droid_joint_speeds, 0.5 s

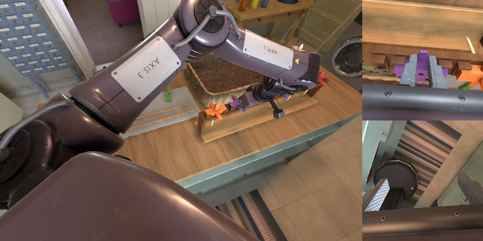R joints 140 51 -141 94 -80 28 122, 496 -363 1176, 0 0 -100, 0 -100 0, 110. L joints 105 -2 -129 62 -72 13 -150, 616 93 1037, 19 30 -94, -84 54 0, 17. Torso joints 838. Base. Head 36 54. Camera 118 45 1541, 47 35 -81, 59 -80 0

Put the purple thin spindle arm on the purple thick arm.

[0.00, 0.00, 0.00, 0.00, 0.00, 0.00, 0.00, 0.00, 0.00, 0.01, 0.00, 0.01, 0.00, 0.00, 0.00, 0.71, 0.000, 0.000, 0.000, 0.000, 0.00, 0.00]
